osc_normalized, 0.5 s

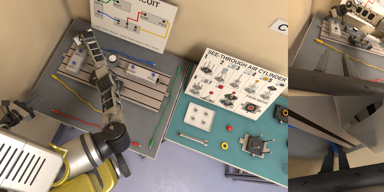R 722 -288 16, 65 11 -76, -17 99 0, 12. L 424 30 110, 43 -83 -35, -83 -52 21, 33. Base. Camera -64 -217 1182, 24 -19 -95, -46 -89 6

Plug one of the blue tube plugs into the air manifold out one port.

[0.074, 0.091, 0.288, -0.404, -0.071, 0.462, 1.00, 0.000, 0.000, 0.000, 0.000, 0.000, 0.000, 0.41, 0.000, 0.000, 0.000]
